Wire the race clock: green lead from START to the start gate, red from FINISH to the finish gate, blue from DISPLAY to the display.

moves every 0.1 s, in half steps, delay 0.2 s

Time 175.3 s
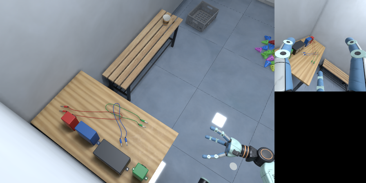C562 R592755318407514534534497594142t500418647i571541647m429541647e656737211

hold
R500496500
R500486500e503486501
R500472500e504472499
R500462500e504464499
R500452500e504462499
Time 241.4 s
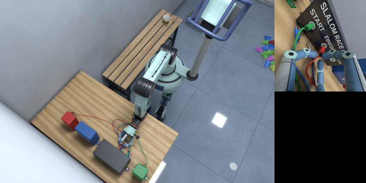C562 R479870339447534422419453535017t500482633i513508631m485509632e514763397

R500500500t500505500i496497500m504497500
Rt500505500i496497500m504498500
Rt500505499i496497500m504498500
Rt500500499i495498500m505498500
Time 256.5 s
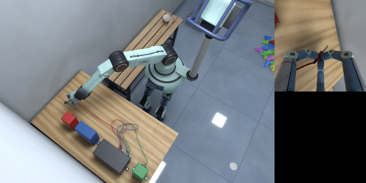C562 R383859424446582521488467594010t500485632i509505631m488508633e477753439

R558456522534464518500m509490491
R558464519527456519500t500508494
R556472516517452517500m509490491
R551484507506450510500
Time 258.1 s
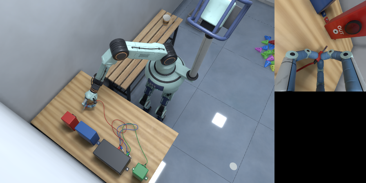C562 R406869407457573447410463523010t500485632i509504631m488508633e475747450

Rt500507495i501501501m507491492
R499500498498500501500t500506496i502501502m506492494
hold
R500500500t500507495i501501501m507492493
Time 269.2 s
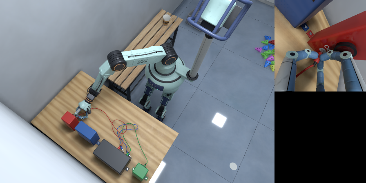C562 R393870389444552435418454534009t500485632i507503629m488508633e470764444

R514504522485490507500
R513502521484492509500i502501501
R513504521484492506500i503502502
R509504516488494505500i504502503
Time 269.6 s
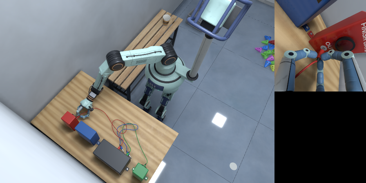C562 R396870392446541427419453534015t500482632i509505628m485509632e468768448

R504502507494496502500t500501500i504502503
R501500502i503502502
Rt500502499i501501501m501500500
Rt500506500i497498501m504498500
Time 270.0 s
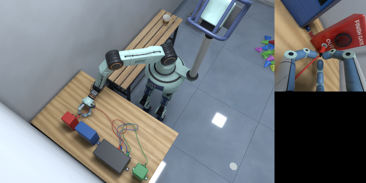C562 R397870395447534422419453534018t500482633i513507631m485509632e466771451

hold
Rt500505500i496498500m504497500
Rt500505500i495498500m504497500
Rt500505500i496498500m504498500
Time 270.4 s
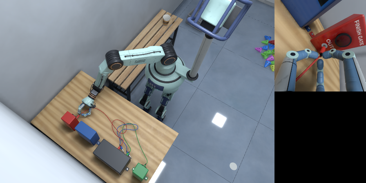C562 R398870395448534422418453534011t500487633i512506633m488507633e466771451

Rt500505500i496498500m504498500
Rt500500499i496497500m505498500
Ri498499500m505497500
Rt500502499i499499499m501499499
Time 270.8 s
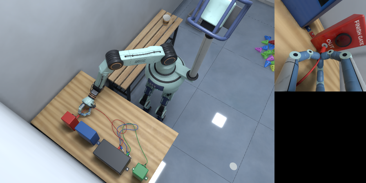C562 R398870395447534422419453534003t500491633i507505633m492505633e466770451

Rt500506497i495497496m505497496
R496500495
R492500491m505497496
R490502485
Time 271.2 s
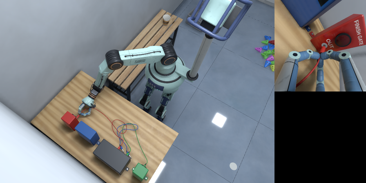C562 R398870395447534422419453534001t500490633i507504633m493504633e466770451

R487502479
R484500475
R481500472
R481502472t500505499i495498497
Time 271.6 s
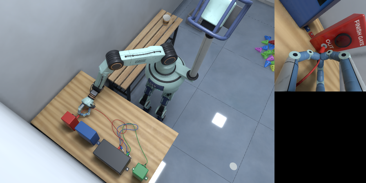C562 R397870394447534422418454535000t500491631i506503631m493504631e466771450

R487502479
R487502482
Ri495497497m505496498
R491502487t500506498i494497496m506496497
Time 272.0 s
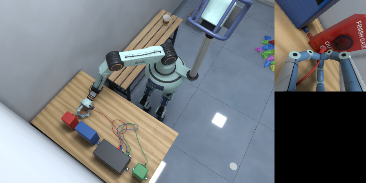C562 R395870392447535422418454535000t500491631i506503631m493505630e467772449

R496502493
R499502498t500507497i493496495m507495496
R503502503t500505498i494496496m506496497
R503502503t500503499i496498498m504497498
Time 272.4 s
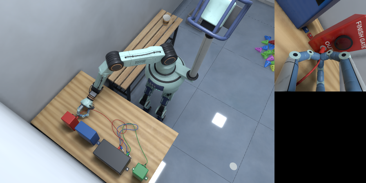C562 R396870392447534422419453535000t500492631i506504631m494505631e466772449

R500502503
hold
Ri496497497
R500500500t500504498
hold
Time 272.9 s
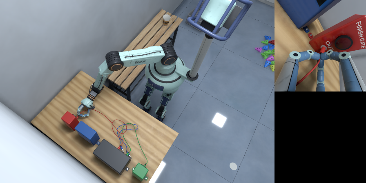C562 R396870392447534422419453534000t500492632i506504632m493505632e466772449

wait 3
R500500500
hold
Rm504496497
hold
Rt500503498m503497497
Rt500499499i500500498m500499498
Rt500494500i506503500m494502500
Rt500491500i509505500m491504500
Rt500492501i509505501m492504501
hold
hold
